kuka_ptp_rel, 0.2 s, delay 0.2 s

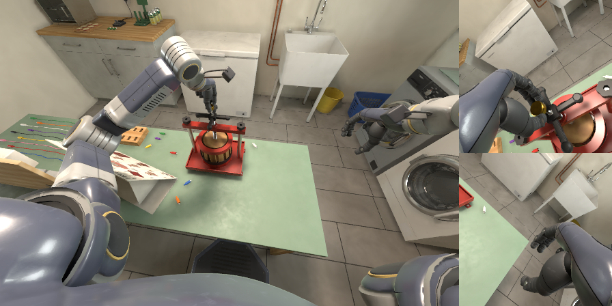R joints 69 73 -50 113 71 -99 19, 443 -297 1133, -1 0 -100, 98 18 -1, 51, tips 15 14 125, 23 80 126, 7 80 126, -10 40 66, -22 39 60. L joints 36 79 -63 95 51 -93 46, 565 155 1108, 1 -1 -100, -100 0 -1, 18, tips 16 -30 124, 24 -62 125, 7 -64 125, -10 -43 56, -22 -42 51. Torso joints 619. Base. Camera 106 11 1470, 58 9 -81, 15 -99 0

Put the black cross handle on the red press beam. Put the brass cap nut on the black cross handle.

R: PTP_REL {A1 0.04, A2 -0.03, A3 0.01, A4 0.00, A5 0.01, A6 0.01, A7 -0.05}
R: GRIP(50.9)
L: PTP_REL {A1 0.16, A2 -0.91, A3 -0.68, A4 0.27, A5 -0.82, A6 0.60, A7 0.14}
L: GRIP(3.6)
